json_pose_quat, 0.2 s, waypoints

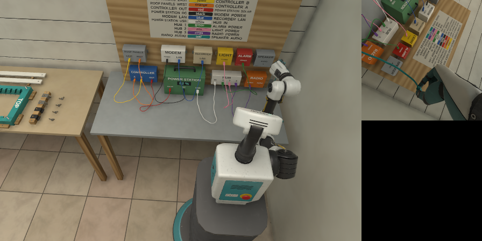R 564 -266 1316, 80 -55 -21, 57 82 1, 0, tips 15 36 124, 16 57 125, 7 45 63, -10 43 56, -22 42 51. Base. Camera -468 224 2168, 60 2 -80, 5 -100 1
{"arm": {"position": [0.564, -0.266, 1.316], "rotation": [0.601, 0.237, 0.741, -0.182], "gripper": 0.000, "thumb": [0.015, 0.036, 0.124], "index": [0.016, 0.057, 0.125], "middle": [0.007, 0.045, 0.063], "ring": [-0.010, 0.043, 0.056], "little": [-0.022, 0.042, 0.051]}, "base": [0.000, 0.000, 0.000]}

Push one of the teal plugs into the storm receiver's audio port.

{"arm": {"position": [0.543, -0.257, 1.277], "rotation": [0.563, 0.235, 0.775, -0.168], "thumb": [0.017, 0.051, 0.119], "index": [0.018, 0.043, 0.119], "middle": [0.007, 0.045, 0.062]}}
